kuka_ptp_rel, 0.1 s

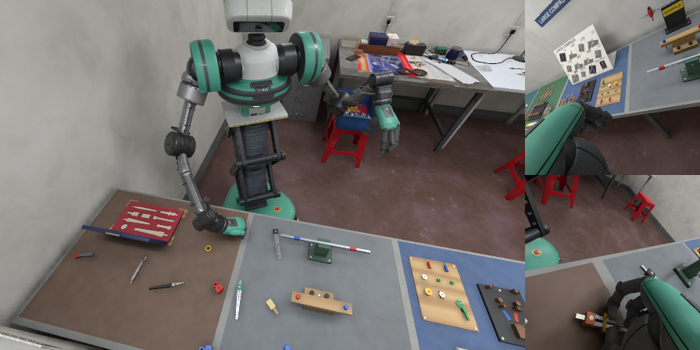R joints 28 30 -28 67 75 -81 -89, 453 -216 780, -2 0 -100, -6 100 0, 0, tips 17 35 106, 24 55 108, 6 43 68, -10 40 60, -21 40 55. L joints 6 38 23 132 45 -102 11, 397 358 1086, 1 0 -100, -100 0 -1, 96, tips 15 12 123, 21 -106 124, 4 -106 125, -13 -107 122, -28 -104 102. Torso joints 342. Base. Camera 922 -274 1659, -63 22 -74, 30 95 2

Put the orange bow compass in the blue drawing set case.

R: PTP_REL {A1 -0.16, A2 0.80, A3 0.41, A4 2.21, A5 0.27, A6 -0.95, A7 1.53}
R: SET_middle({middle_x 0.0, middle_y 0.0, middle_z -1.7})
R: SET_ring({ring_x 0.1, ring_y 0.8, ring_z -1.6})
R: SET_little({little_x -0.3, little_y 0.7, little_z -1.1})
L: PTP_REL {A1 -0.04, A2 -0.01, A3 0.05, A4 0.04, A5 0.01, A6 -0.01, A7 -0.01}
